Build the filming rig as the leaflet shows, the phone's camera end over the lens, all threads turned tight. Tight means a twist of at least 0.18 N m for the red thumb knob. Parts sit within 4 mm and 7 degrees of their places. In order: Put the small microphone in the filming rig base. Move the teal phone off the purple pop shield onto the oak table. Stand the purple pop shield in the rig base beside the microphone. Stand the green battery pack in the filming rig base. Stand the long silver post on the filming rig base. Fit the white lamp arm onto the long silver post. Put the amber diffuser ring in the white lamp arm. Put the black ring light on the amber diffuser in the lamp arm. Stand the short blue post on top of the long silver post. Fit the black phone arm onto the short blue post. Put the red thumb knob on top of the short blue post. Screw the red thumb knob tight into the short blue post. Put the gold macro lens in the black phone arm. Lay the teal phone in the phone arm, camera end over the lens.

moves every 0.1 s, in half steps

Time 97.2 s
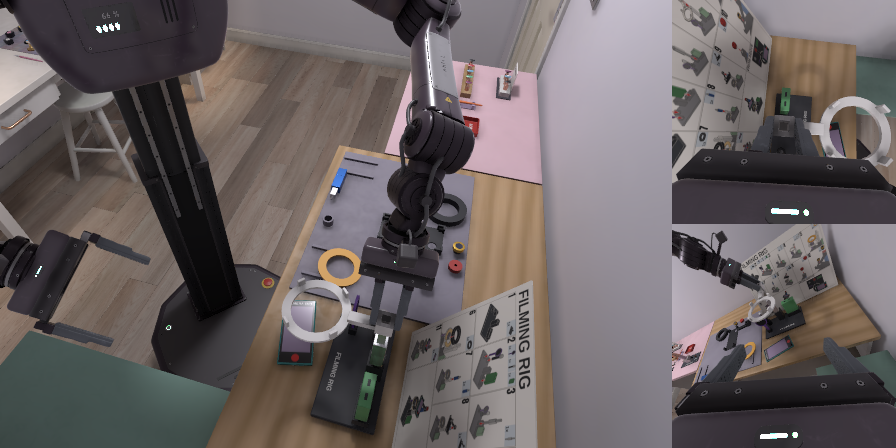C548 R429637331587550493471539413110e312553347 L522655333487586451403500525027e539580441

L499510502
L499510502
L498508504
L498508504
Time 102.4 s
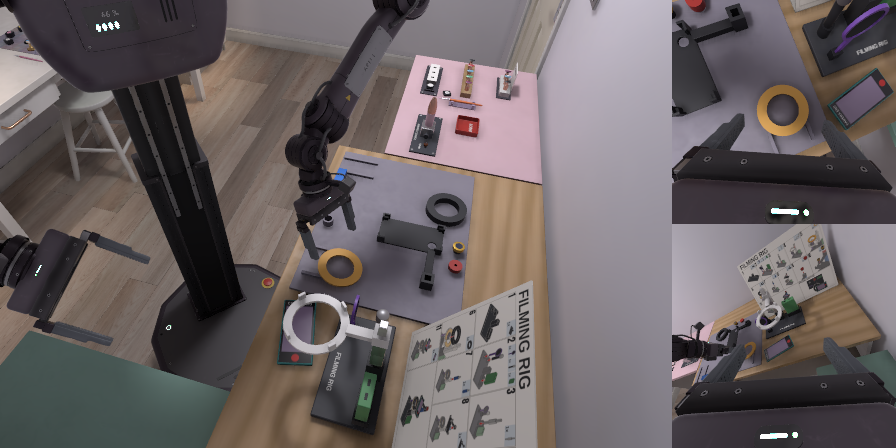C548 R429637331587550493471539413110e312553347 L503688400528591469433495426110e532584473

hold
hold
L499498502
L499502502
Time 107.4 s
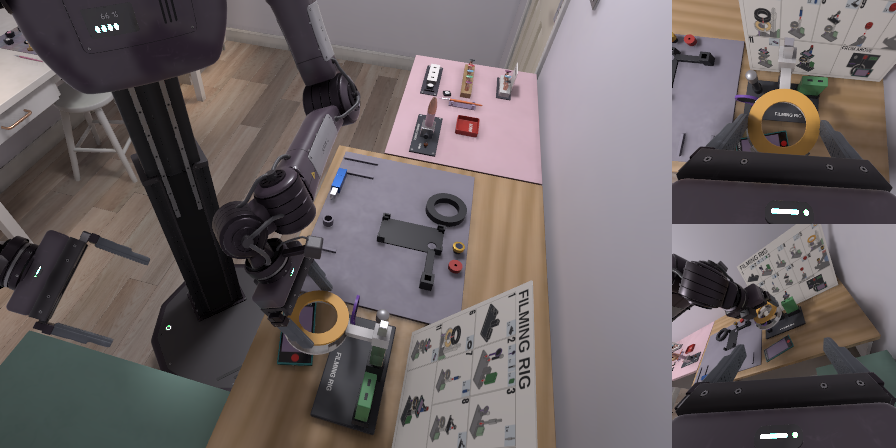C548 R429637331587550493471539413110e312553347 L496663341551585486474500403101e499616429

hold
hold
L501498503
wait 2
L498500504501500503500
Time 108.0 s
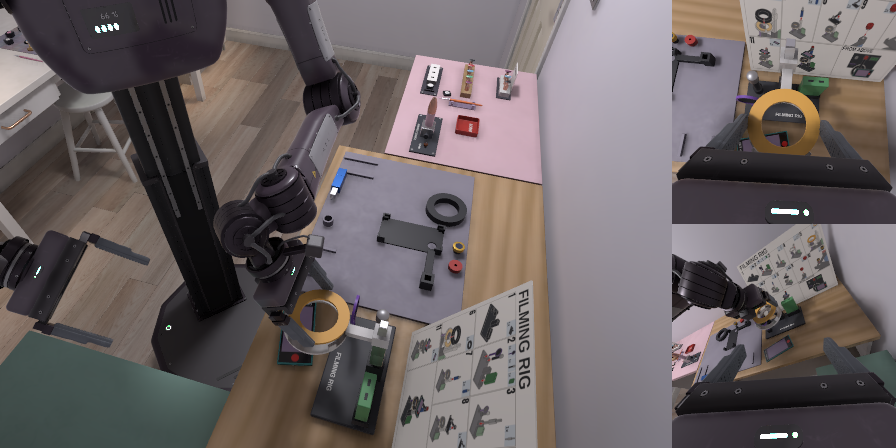C548 R429637331587550493471539413110e312553347 L496663342551585486474500403101e499616429

L497500503505500509500
L494502504506500511500
L493502506505500513500
L496502505506500511500
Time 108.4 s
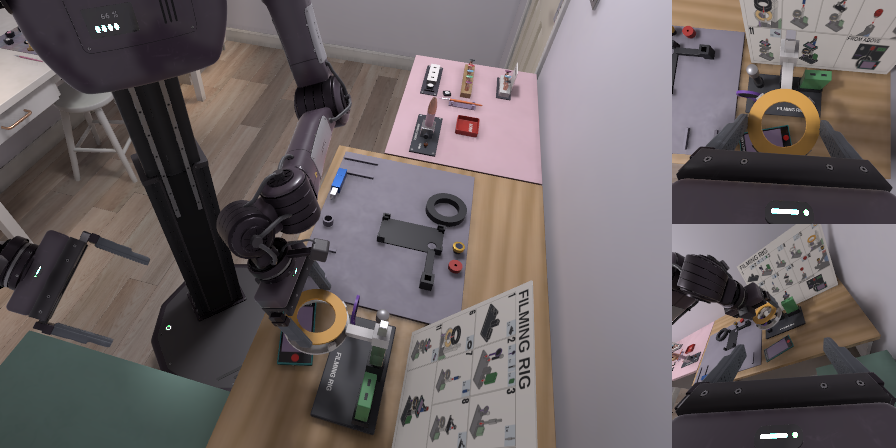C548 R429637331587550493471539413110e312553347 L495664342544589490474502404101e494618430

L498504504
L500506504
L501504503
L504502502
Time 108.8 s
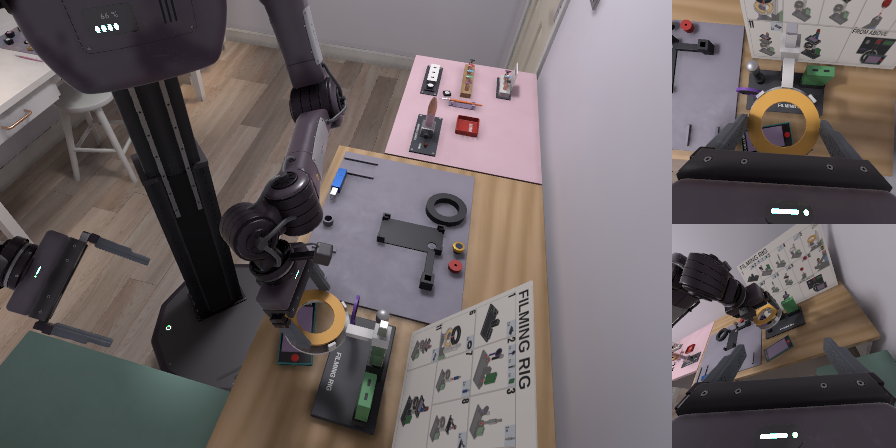C548 R429637331587550493471539413110e312553347 L495665342542591491474503404101e493619430

L506500501
L506500501498500499500
L504500502498500495500
L501502503498500490500
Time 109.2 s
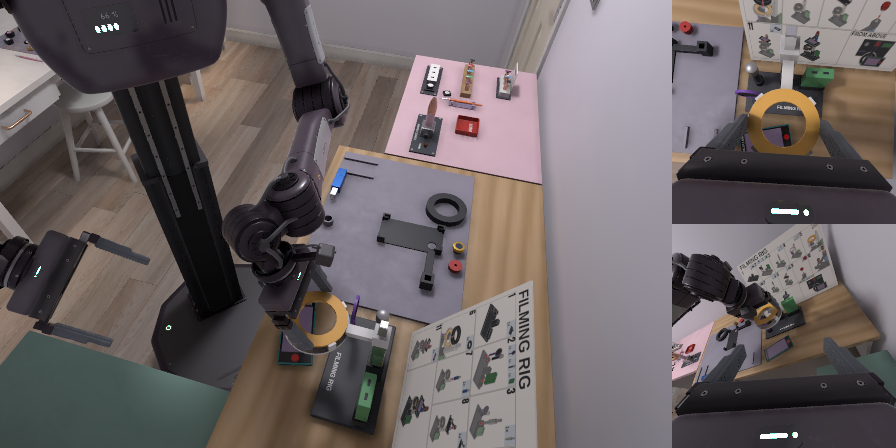C548 R429637331587550493471539413110e312553347 L496665342543590491474503404101e494618430

L500502504496500489500
L500504504498500490500
L500504504499500493500
L499504502
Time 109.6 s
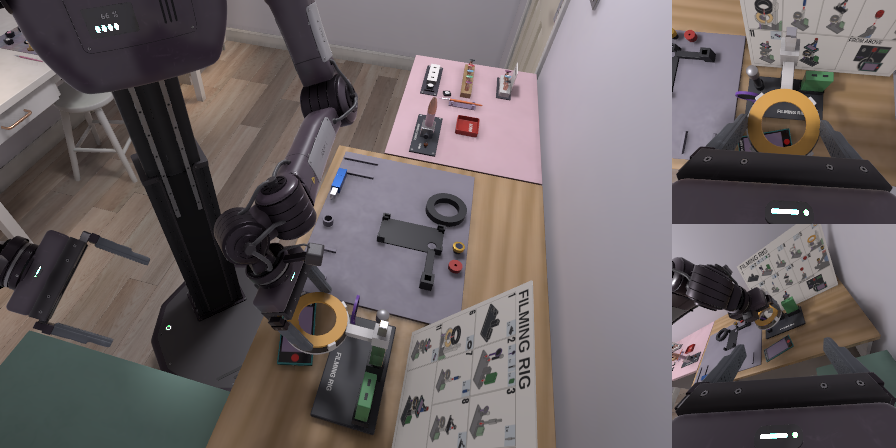C548 R429637331587550493471539413110e312553347 L496666342550586489474503404101e498616428

L498508504498500499500
L498510504
L501508503
L501506503
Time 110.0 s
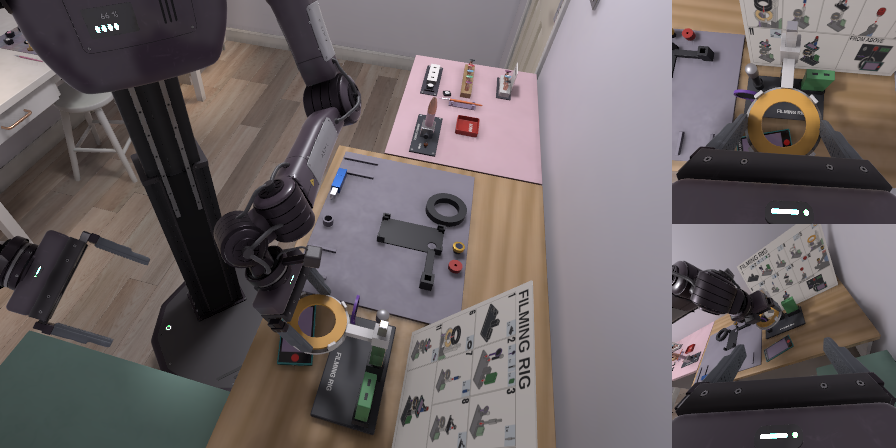C548 R429637331587550493471539413110e312553347 L495668342550586489474502403101e500615428

hold
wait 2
L501500503
L501500503500500500510
hold
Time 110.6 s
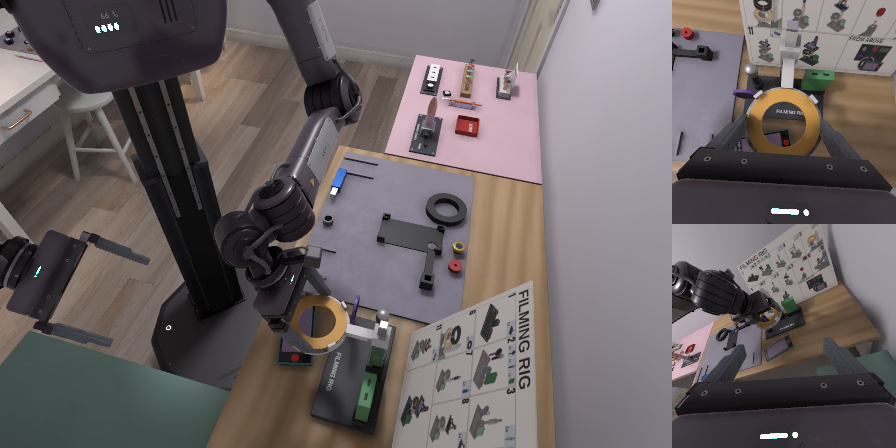C548 R429637331587550493471539413110e312553347 L495669342550586488474502403101e500615428

hold
hold
L498496504
L491480505
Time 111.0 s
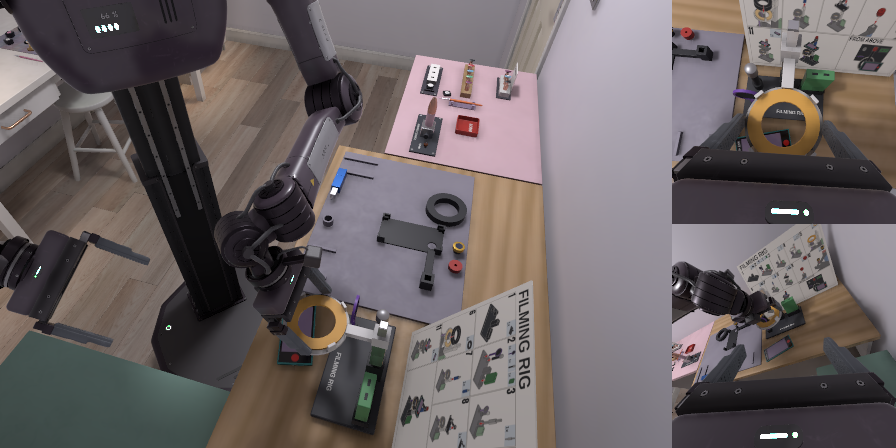C548 R429637331587550493471539413110e312553347 L495669342550586488474502403110e500615428

L481462509
L475446517500498500500
L479442532500496500500
L517468562500492500500
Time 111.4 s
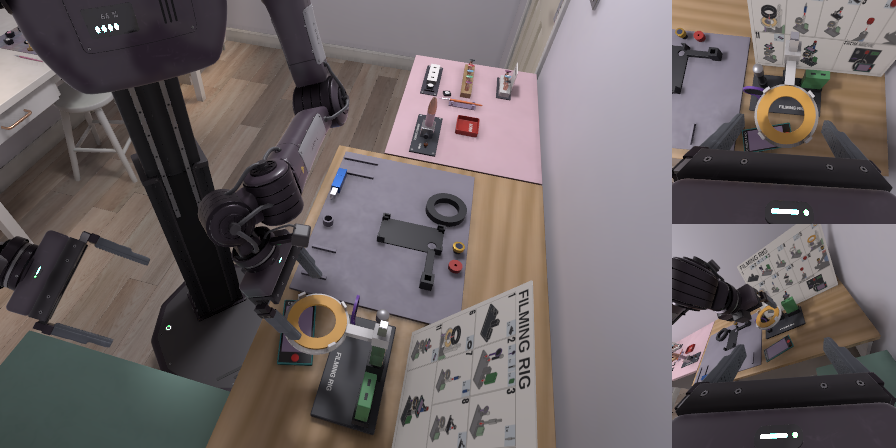C548 R429637331587549493471539413110e312553347 L491658345550586489475502403110e493619432

L557504590500486500500
L578524602500484500500
L580528601500486500500
L579528600499486502500
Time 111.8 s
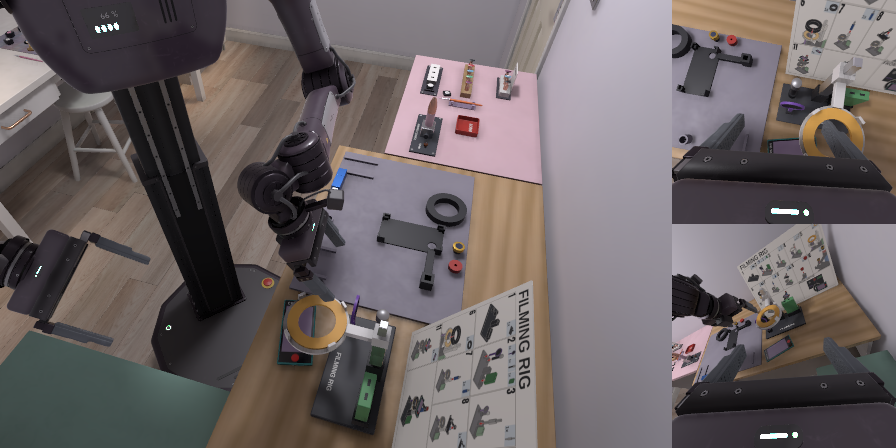C548 R429637331587550493471539413110e312553347 L505661366551586494485501401110e498619452

L575528598499484502500
L575528598500484500500
L577526599500486500500
L577528599500486500500
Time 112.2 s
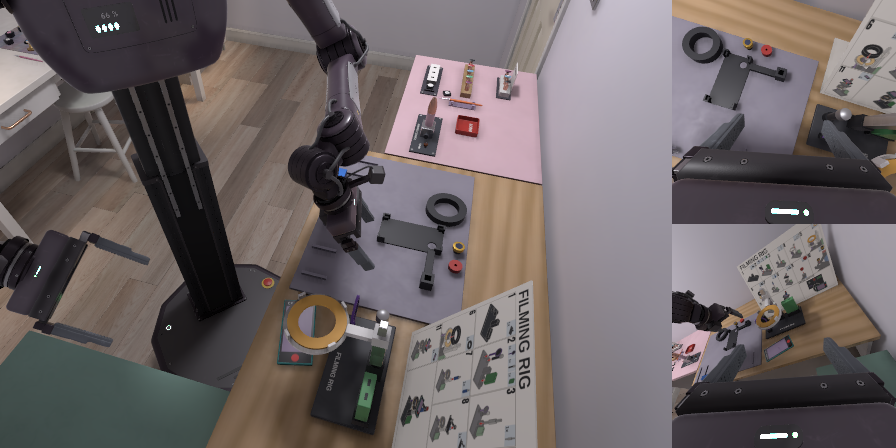C548 R429637331587550493471539413110e312553347 L522668387550587499497501400110e505611472

L578528597500484500500
L578528597500484500500
L575528598500486500500
L577528599500486500500
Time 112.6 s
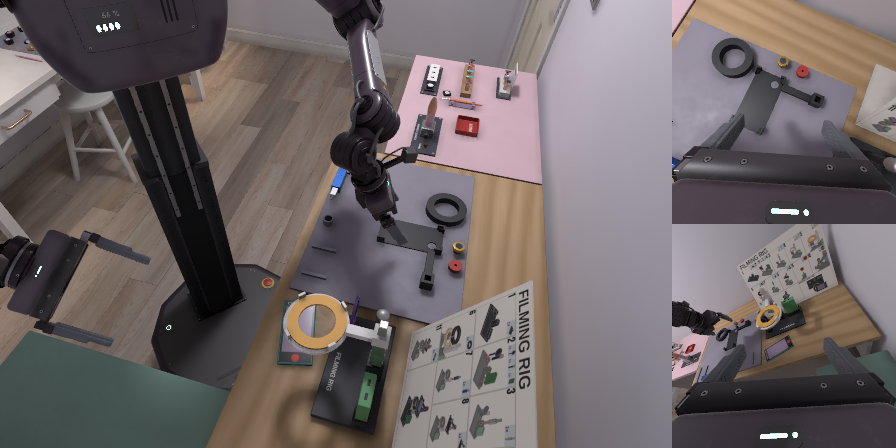C548 R429637331587550493471539413110e312553347 L539674408550587504508500400110e513597487

L575528598500484500500
L575528598500484500500
L575528598500486500500
L573532593501486498500
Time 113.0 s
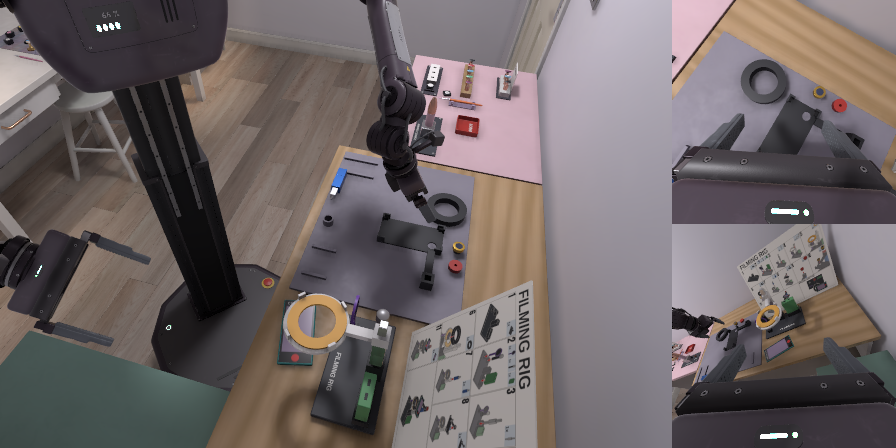C548 R429637331587550493471539413110e312553347 L556681429549587510519500402110e521581494

L569536582501488498500
L553540558500492500500
L537540531
L515524511
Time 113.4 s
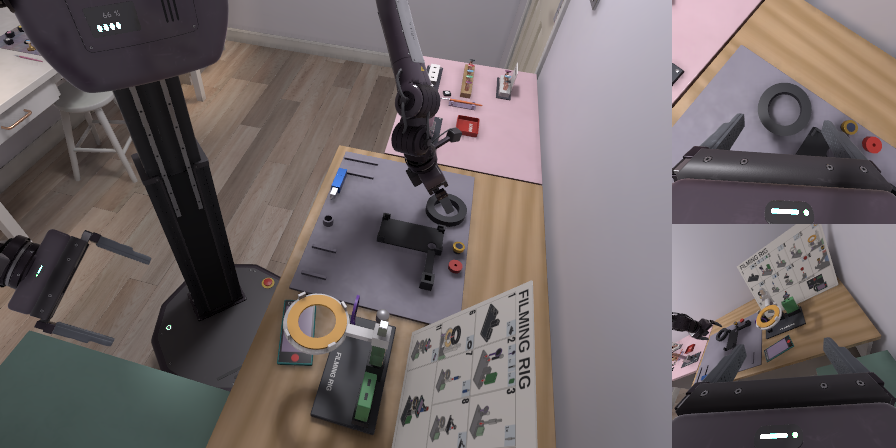C548 R429637331587550493471539413110e312553347 L569690442548587513526500403110e522578494

hold
L497498501
hold
L499502502
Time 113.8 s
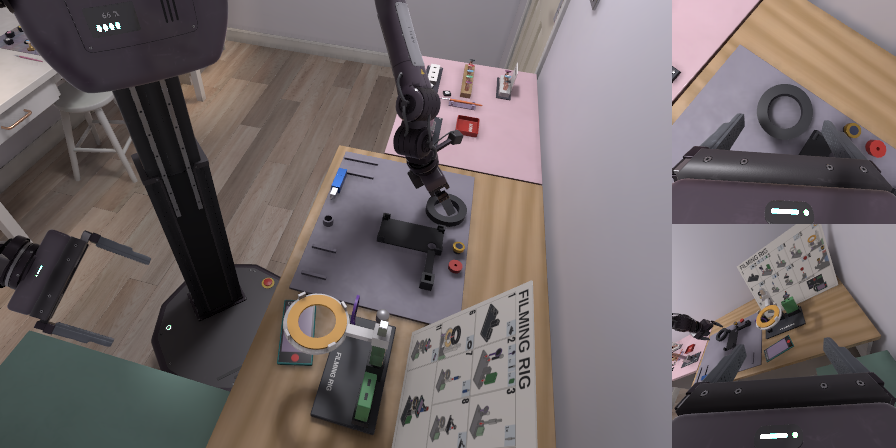C548 R429637331587550493471539413110e312553347 L570690442548587513526500403110e522579493

L505514502
L514526504
L520536504
L522542505
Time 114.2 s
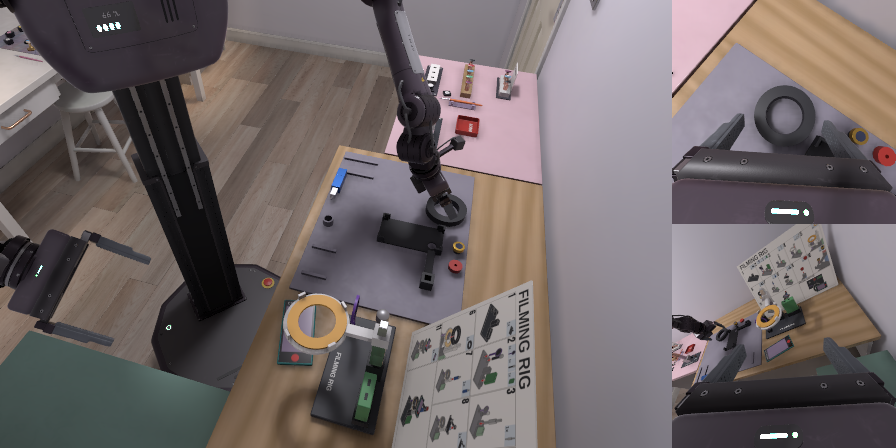C548 R429637331587550493471539413110e312553347 L573696443548587513526500403110e521583492

L519538506
L515528506
L508520506
L505514502
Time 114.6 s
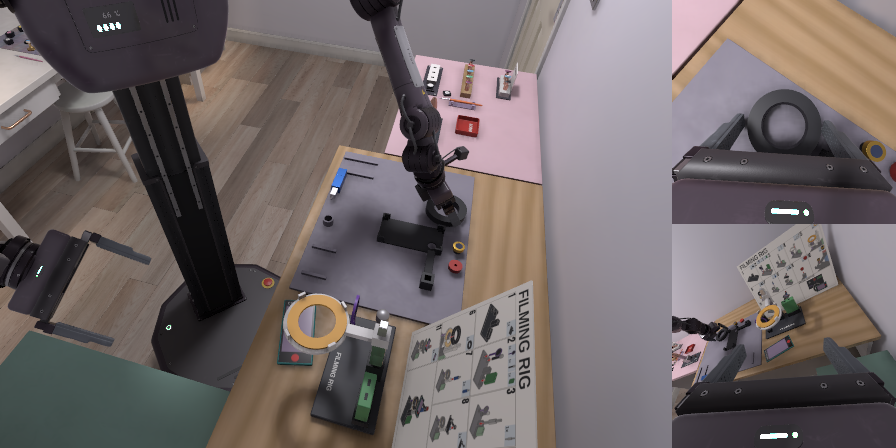C548 R429637331587550493471539413110e312553347 L576703444548587513526500403110e520589489

hold
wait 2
L499498502500500500480
hold
hold
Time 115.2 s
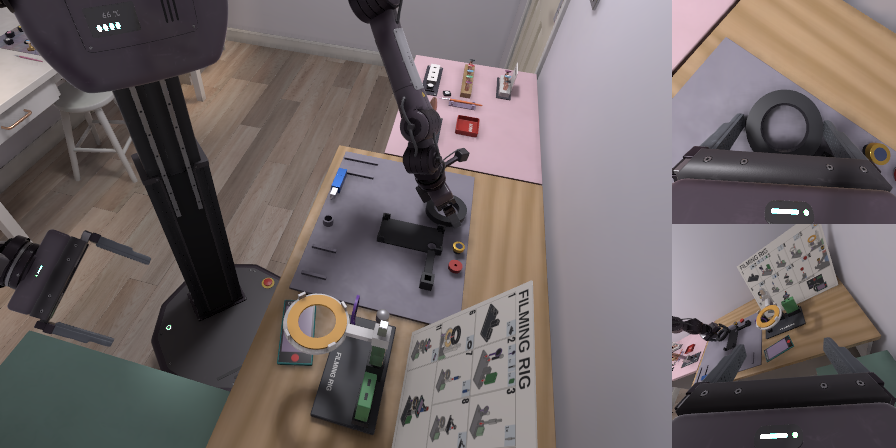C548 R429637331587550493471539413110e312553347 L577704444548587513526500403110e520589488

hold
hold
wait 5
L496498498
hold
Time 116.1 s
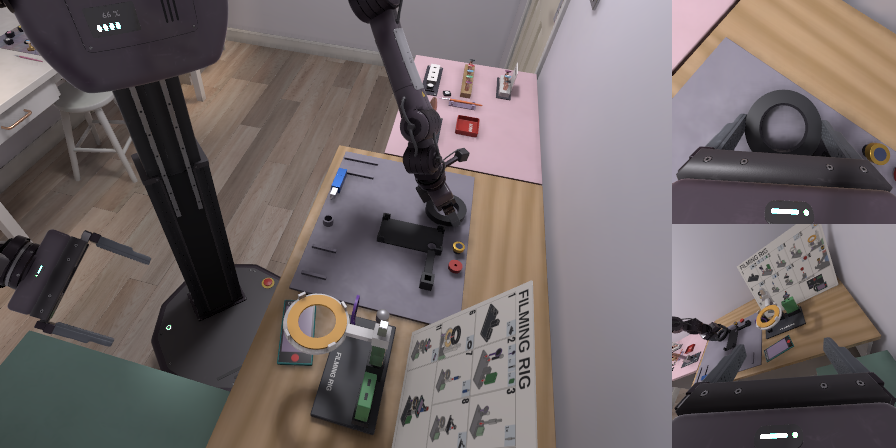C548 R429637331587550493471539413110e312553347 L577704444548587513526500403101e520589488

hold
hold
L497478501
L495454498
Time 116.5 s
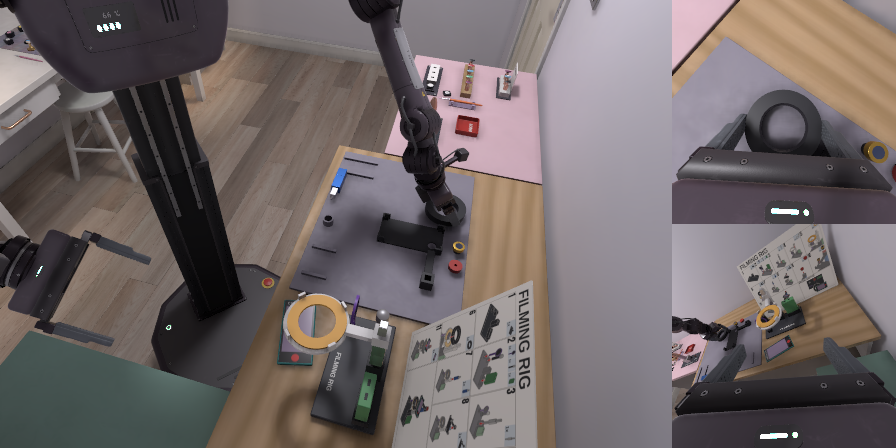C548 R429637331587550493471539413110e312553347 L576702444548587513526500403101e520588489

L488436488501506503500
L476430474502516505500
L456430446504532511500
L437438420504544515500
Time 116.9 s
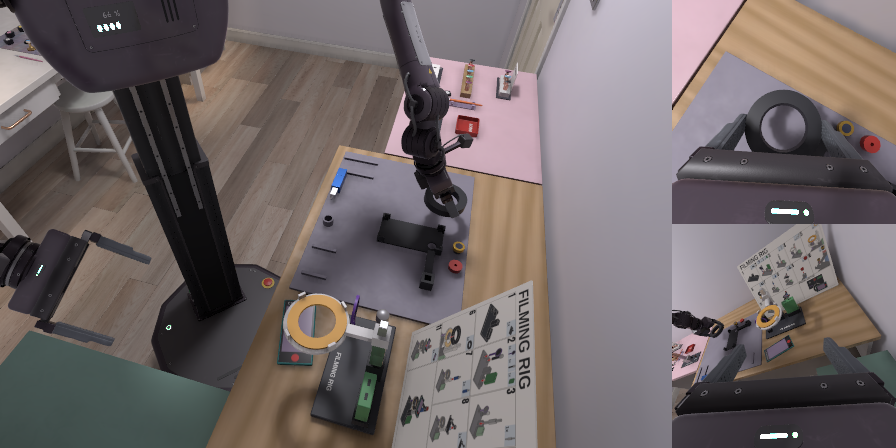C548 R429637331587550493471539413110e312553347 L571688437546588508512503401101e525577491

L427442407506552516500
L424444404504554515500
L423448405503554514500
L423452405503556514500
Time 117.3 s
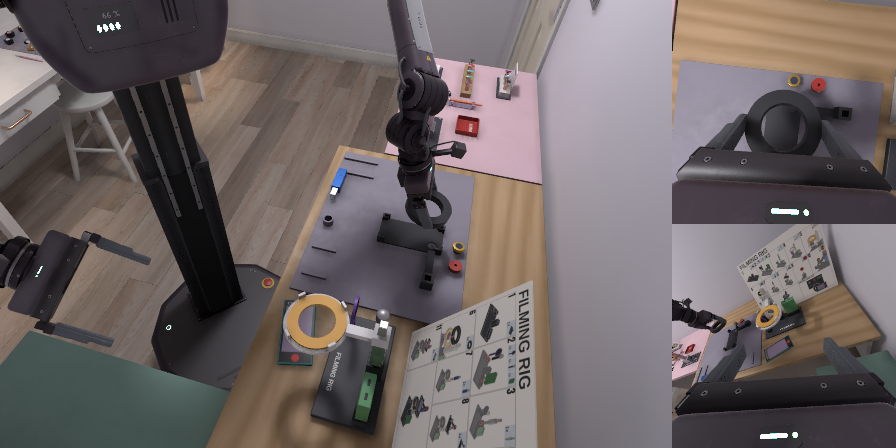C548 R429637331587550493471539413110e312553347 L555676416536593495472506404101e529574488

L420456404501558513500
L421458402498558510500e493550471
L421460400497558507500
L421462400496558505500
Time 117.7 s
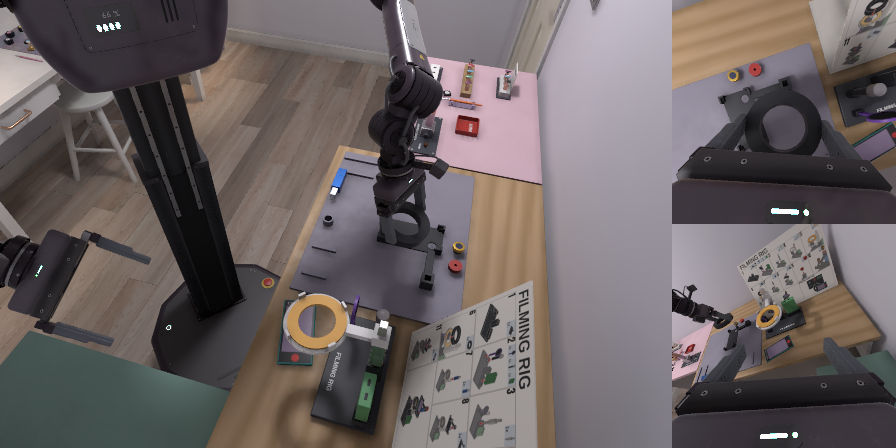C548 R429637331587550493471539413110e312553347 L538667395524595481433502425101e528583482

L420466399494560504500
L419470401490560502500
L419472401488560502500
L417474400487558499500
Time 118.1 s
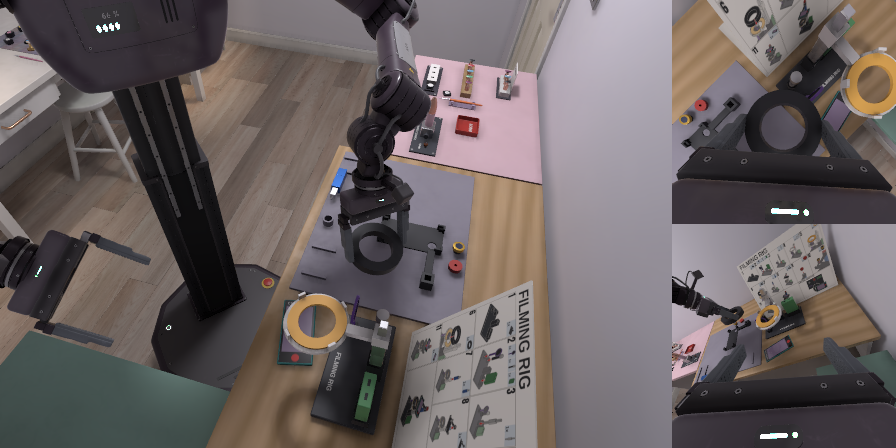C548 R429637331587550493471539413110e312553347 L520661372510594468407497463101e527594469

L418478399486558496500e483546429
L418482399483560495500
L419490401483558495500
L425500411483552495500
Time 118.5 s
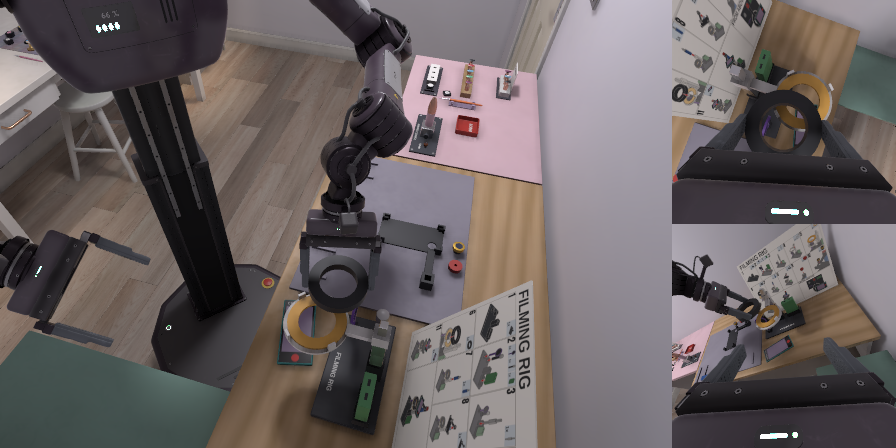C548 R429637331587550493471539413110e312553347 L502657350496590456400500508101e523602454

L449520441486536496500
L477536473492518499500
L493526495
hold
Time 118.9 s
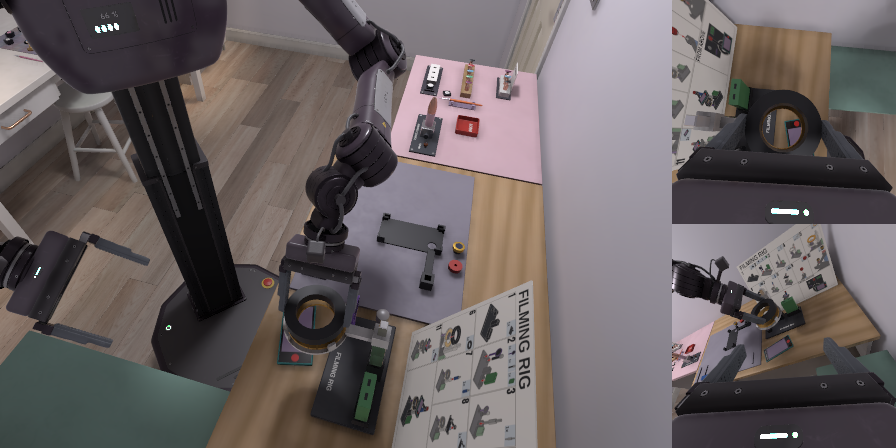C548 R429637331587550493471539413110e312553347 L494663340489587452403502525101e521605449

L502500505500500500500
hold
hold
hold
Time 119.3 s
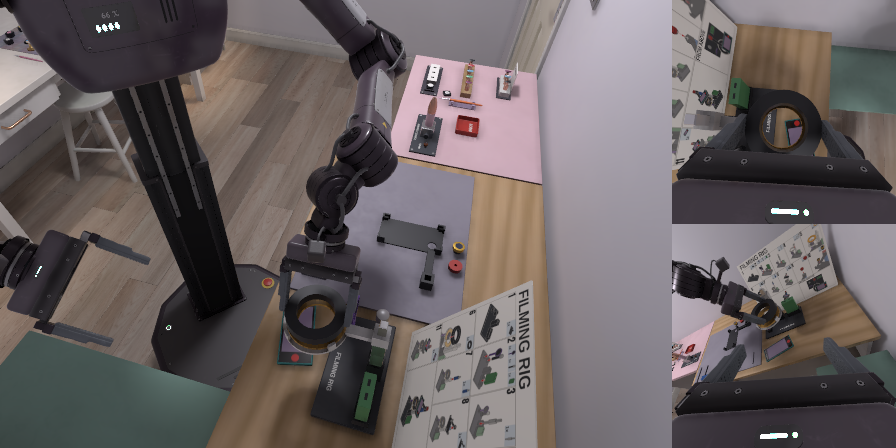C548 R429637331587550493471539413110e312553347 L494663341489587452403502526101e521605449

hold
hold
hold
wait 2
L501500503493500501500
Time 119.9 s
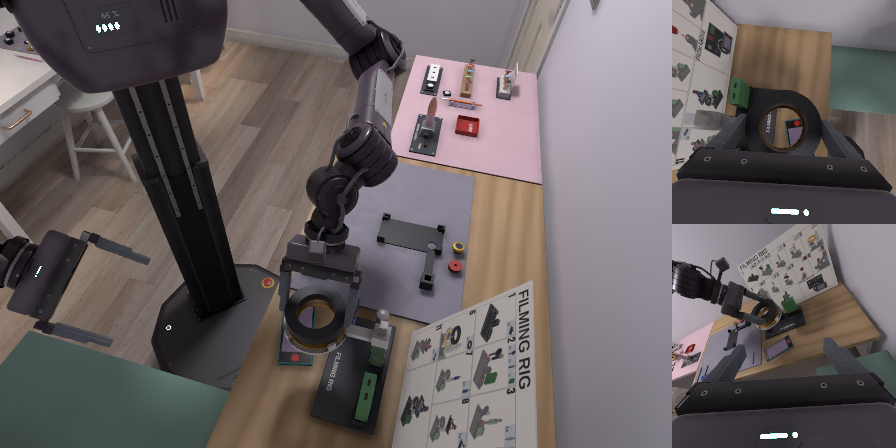C548 R429637331587550493471539413110e312553347 L494663341489587452403502525101e521605449

L500500500482500505500
L499500502482500505500
L501502503490500502500
L501504503496500500500
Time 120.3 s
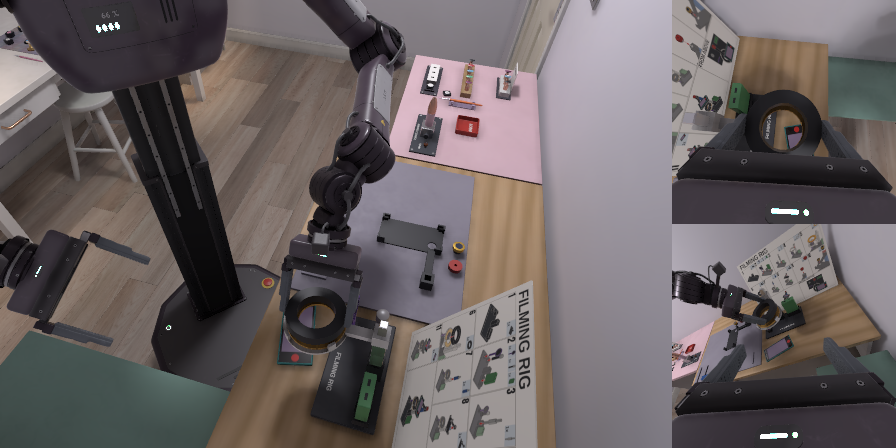C548 R429637331587550493471539413110e312553347 L494663340487581443403502525101e521604455

L501504503
L501502503
L501500507
L500500509503500499500
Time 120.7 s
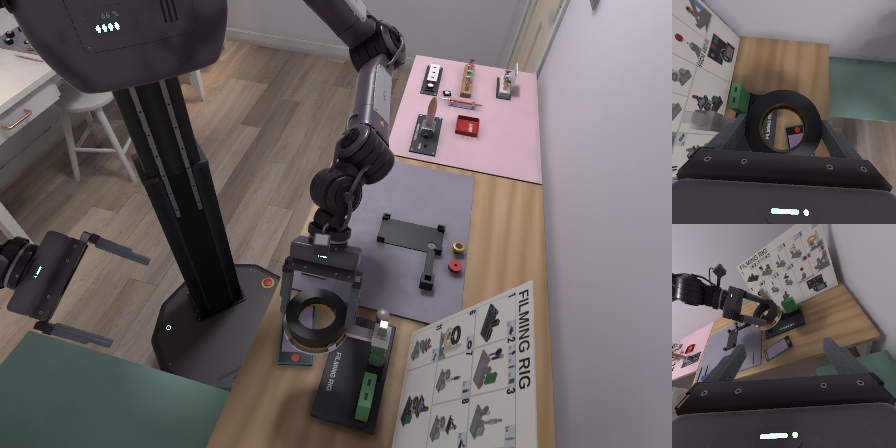C548 R429637331587550493471539413110e312553347 L495664341487581443403502525101e521604456

L502500505507500499500
L501502503510500498500
L500504500510500498500
L500504500510500498500
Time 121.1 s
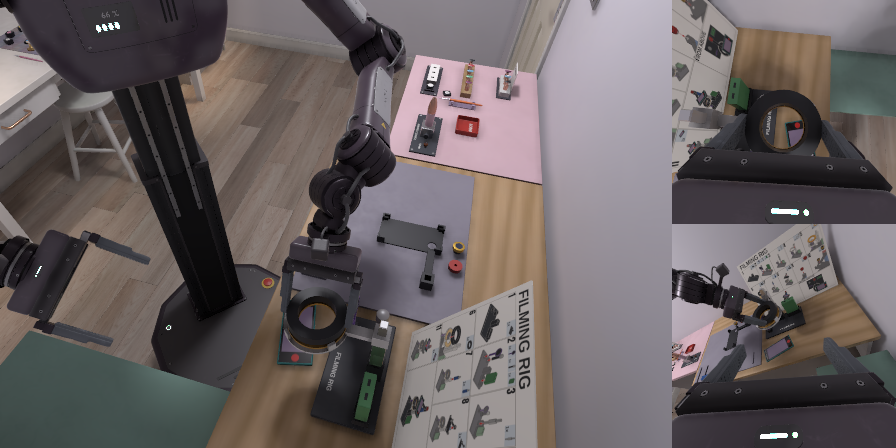C548 R429637331587550493471539413110e312553347 L495665341488585448403502526101e521604452

L500502500508500497500
L497504501
L499506502
L501506503e493508497
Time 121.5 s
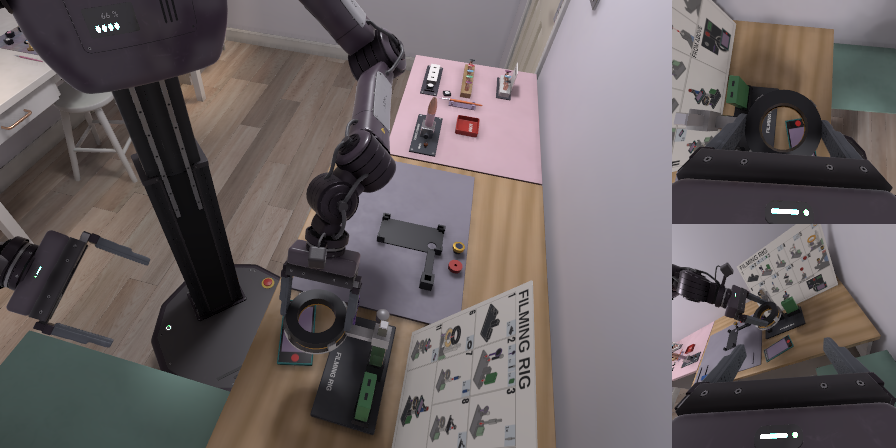C548 R429637331587550493471539413110e312553347 L495666340490587451403503526101e521605449

hold
hold
hold
L499502502502498501510
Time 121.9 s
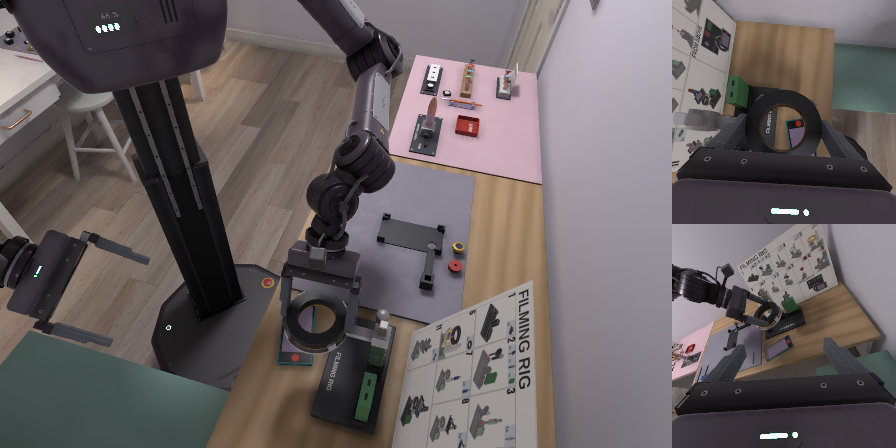C548 R429637331587550493471539413110e312553347 L495667340490587451403503525101e520606450

hold
hold
L501500503
L500494504
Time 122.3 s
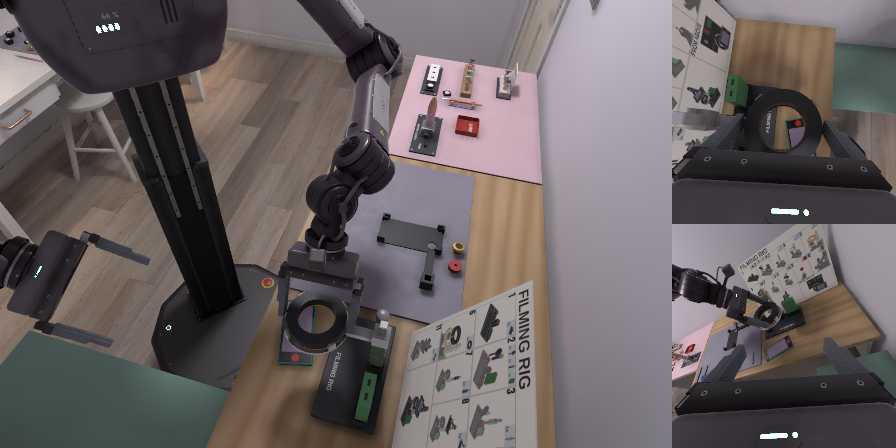C548 R429637331587550493471539413110e312553347 L495667341490587452403502525110e520606449

L503480512498502499500
L504464521
L505450533500500500500
L508448547505500498460
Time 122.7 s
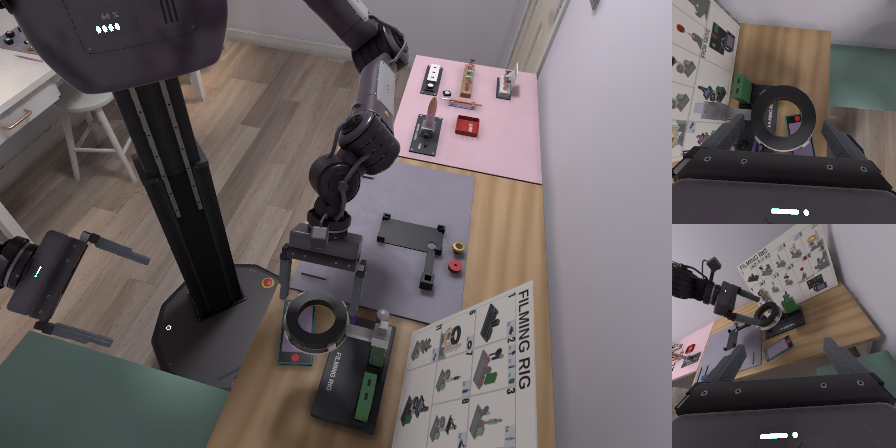C548 R429637331587550493471539413110e312553348 L496659346490587452403503525110e522603452

L507474579518500495460
L507504608532500492460
L506528622539500491500e530466502
L505540624543500491500e541450487
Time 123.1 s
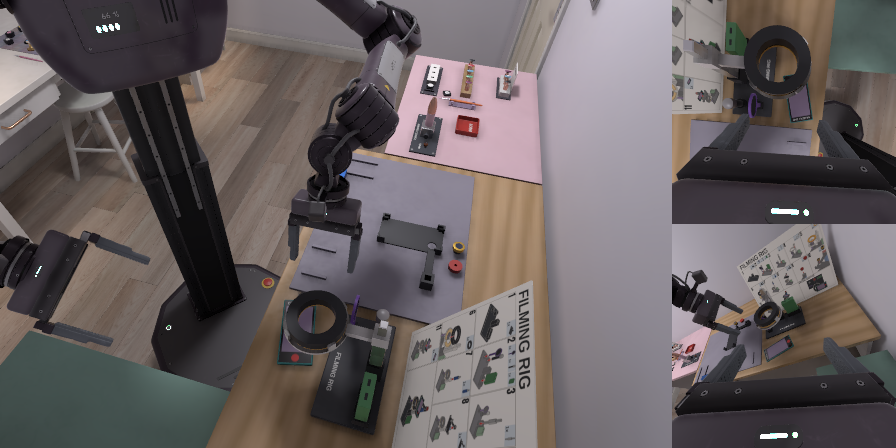C548 R429637331587550493471539413110e312553347 L497660369496596473404503526089e528597456

L507544625544500489460e540448478
L508544626544500489466e534454473
L507544625544500489500e530460467
L505542624544500489500e526458455
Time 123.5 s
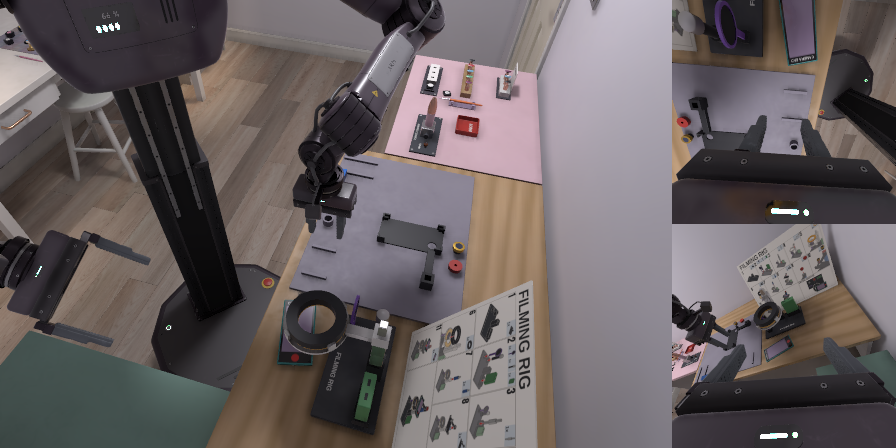C548 R429637331587550493471539413110e312553347 L498670395504600505404503527048e535587452

L505540624543498491500e523456447
L507538625543498491500e515466445
L507538625544500489500e506480441
L505536624544500489500e497492437
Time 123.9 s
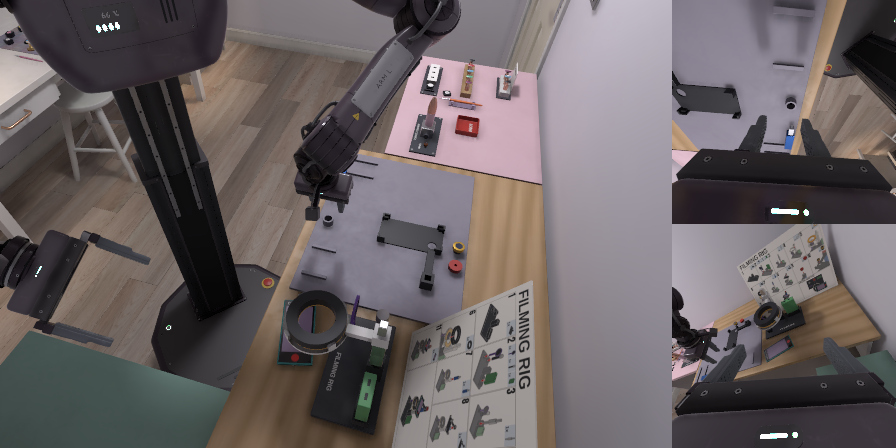C548 R429637331587550493471539413110e312553347 L499679422512592537404502527048e539579441

L505536624544500489500e489502434
L506536622542500490500e482508431
L506536616539500491500e475516437
L507538608534500493500e471532461
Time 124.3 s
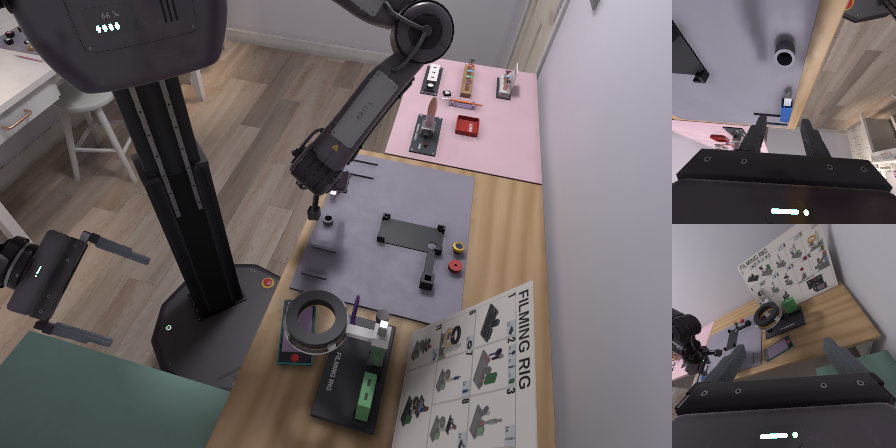C548 R429637331587550493471539413110e312553347 L501687448518576563404501527048e535581427

L509538585522500494500e478534490
L508534558510500498500
L504520530
L502508510
